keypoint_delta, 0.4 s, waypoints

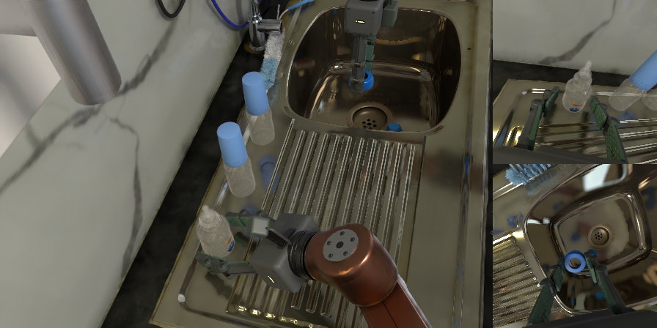R 134 685 769, -4 100 -4, 41 5 91, 46. L -140 688 414, -72 50 47, 55 0 84, 73. Camera 1578, -11 77 63, 99 15 0

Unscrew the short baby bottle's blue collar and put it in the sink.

R505614512505502509507500488 L555462464503500505496500494
